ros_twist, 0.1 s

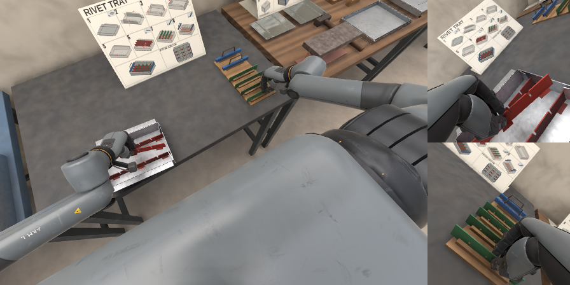R 455 -490 836, 7 1 -100, 99 8 7, 0, tips 16 41 123, 24 53 124, 6 52 125, -13 42 57. L 452 93 871, 8 -5 -100, -92 38 -9, 0, tips 17 -40 122, 24 -53 124, 6 -51 124, -14 -42 56. Base. Camera 102 -30 1458, 36 -21 -91, -50 -87 0

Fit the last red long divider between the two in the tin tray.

right_twist: {linear: {x: 0.000, y: 0.000, z: 0.000}, angular: {x: 0.00, y: 0.00, z: 0.00}}
right_gripper: {position: 0.000}
right_thumb: {thumb_x: 0.000, thumb_y: 0.000, thumb_z: 0.000}
right_index: {index_x: 0.000, index_y: 0.000, index_z: 0.000}
right_middle: {middle_x: 0.000, middle_y: 0.000, middle_z: 0.000}
right_ring: {ring_x: 0.000, ring_y: 0.000, ring_z: 0.000}
left_twist: {linear: {x: 0.000, y: 0.001, z: -0.076}, angular: {x: 0.00, y: 0.02, z: 0.39}}
left_gripper: {position: 0.000}
left_thumb: {thumb_x: 0.000, thumb_y: 0.000, thumb_z: 0.000}
left_index: {index_x: 0.000, index_y: 0.000, index_z: 0.000}
left_middle: {middle_x: 0.000, middle_y: 0.000, middle_z: 0.000}
left_ring: {ring_x: 0.000, ring_y: 0.000, ring_z: 0.000}
cmd_vel: {linear: {x: 0.000, y: 0.000}, angular: {z: 0.00}}
